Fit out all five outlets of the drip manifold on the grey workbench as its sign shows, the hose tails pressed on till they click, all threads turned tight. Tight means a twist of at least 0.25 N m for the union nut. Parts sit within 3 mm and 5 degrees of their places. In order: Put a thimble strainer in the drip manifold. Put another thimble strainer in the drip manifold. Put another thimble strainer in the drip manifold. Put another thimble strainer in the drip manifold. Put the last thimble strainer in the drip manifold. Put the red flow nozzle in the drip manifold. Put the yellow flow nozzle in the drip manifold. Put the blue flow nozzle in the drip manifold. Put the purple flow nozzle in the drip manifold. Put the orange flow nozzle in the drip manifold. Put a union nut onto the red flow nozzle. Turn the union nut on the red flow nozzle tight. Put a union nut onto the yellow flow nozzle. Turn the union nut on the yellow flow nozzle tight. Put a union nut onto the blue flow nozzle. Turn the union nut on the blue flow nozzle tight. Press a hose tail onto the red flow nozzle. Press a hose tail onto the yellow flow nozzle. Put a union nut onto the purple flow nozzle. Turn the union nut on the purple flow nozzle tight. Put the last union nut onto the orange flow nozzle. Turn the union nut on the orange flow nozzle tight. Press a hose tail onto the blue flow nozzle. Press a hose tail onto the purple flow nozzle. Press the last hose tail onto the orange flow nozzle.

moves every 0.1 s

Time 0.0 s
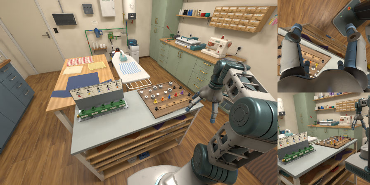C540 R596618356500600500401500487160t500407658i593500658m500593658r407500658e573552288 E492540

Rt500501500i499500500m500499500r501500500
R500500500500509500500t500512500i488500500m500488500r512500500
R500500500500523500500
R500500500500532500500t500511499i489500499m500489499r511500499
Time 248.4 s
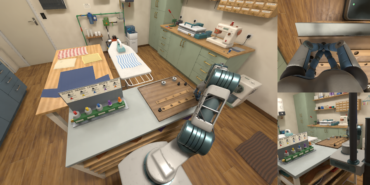C546 R625661392500600500407500537006t500487656i513500655m500512657r487500654e587571336 E477546

R484461496
R469467494
R455476492
R447485490e474480478
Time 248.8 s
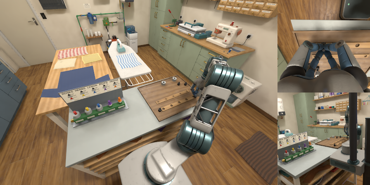C546 R611646389501600500407500537006t500487656i513500655m500512657r487500654e579562329 E477546

R445490489
R445492489
R443493490
R443493490
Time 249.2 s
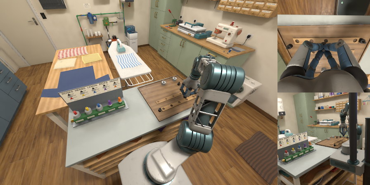C546 R588643385501600500407501537006t500487656i513500655m500512657r487500654e568555320 E477546

R444492489
R444492490
R444492490
R444492490
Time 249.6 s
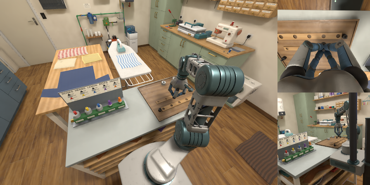C546 R564640381501600500407501537006t500487656i513500655m500512657r487500654e559551313 E477546

R444492489
R444492489
R445492489e491498493
R445492490e492499497
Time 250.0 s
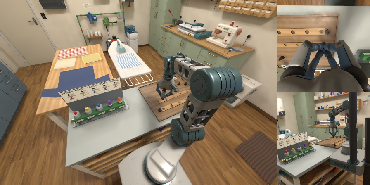C546 R541636376501600500407501537006t500487656i513500655m500512657r487500654e554550308 E477546

R445492490
R444492490
R444492490
R445493490
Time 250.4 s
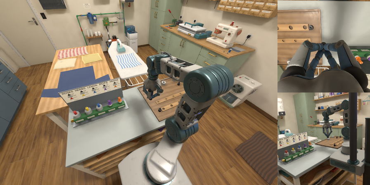C546 R518633372501600500407501537006t500487656i513500655m500512657r487500654e549550309 E477546

R445493490t500510495i490499494r509499495
R444493490
R444494489
R444496489
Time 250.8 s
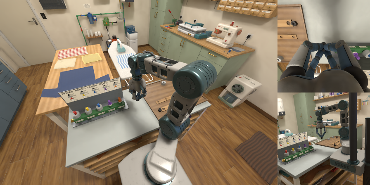C546 R494630368501600500407501537006t500487656i513500654m500512657r487500654e541550313 E477546

R444497490
R445499490
R445500489
R444500489
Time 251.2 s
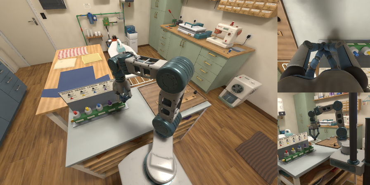C546 R471630363501600500407501537006t500487656i513500654m500512657r487500654e529550319 E477546

R444500489
R444500490
R444500490
R444500490e459509510
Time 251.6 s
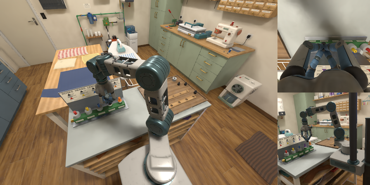C546 R447630359501600499407501537006t500487656i513500654m500512657r487500654e512552324 E477546

R445500489
R445500489
R444500489
R444501489
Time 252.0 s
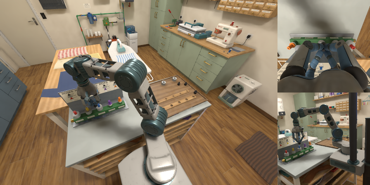C546 R424630355501600499407501537006t500487656i513500654m500512657r487500654e493557327 E477546

R445500489
R444500490
R445500490
R453501491
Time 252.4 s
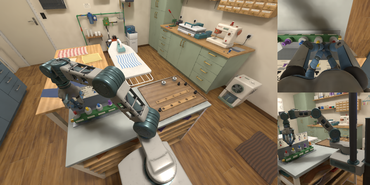C546 R401630350501600499407501537006t500487656i513500654m500512657r487500654e471564327 E477546

R463500492i490499495m499483490r509499496
R475500495i490499495m499483490r509499496
R484500497i490499495m499483490r509499495
R493500499i490499495m499483490r510499495
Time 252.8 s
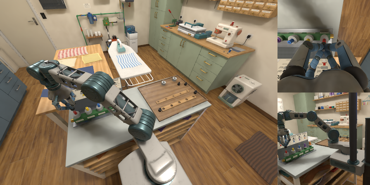C546 R391630348500600500407501537006t500487656i513500654m500512657r487500655e460569326 E477546

R497499500i490499495m499483490r510499495
Ri490499494m499483490r509499495
R500500500i490499494m499483490r509499495
Ri490499494m499483490r509499495
Ri490498495m499483490r510498495
